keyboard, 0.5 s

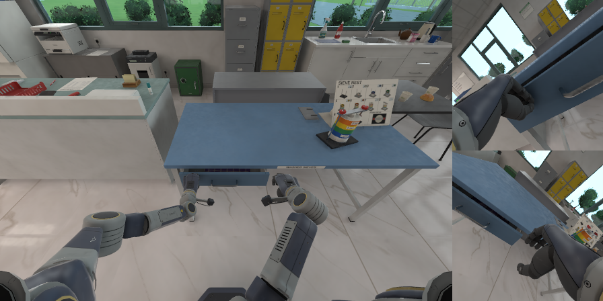R 206 585 368, 0 97 24, 1 -24 97, 50, tips 15 15 124, 21 79 125, 4 79 125, -13 79 122, -28 82 109. L -157 744 537, -2 77 64, 2 64 -77, 0, tips 15 -38 124, 21 -48 125, 4 -43 122, -12 -49 121, -28 -53 109. Base. Head 0 44. Camera 1478, 0 70 72, 100 0 0

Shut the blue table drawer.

L> w17 e1
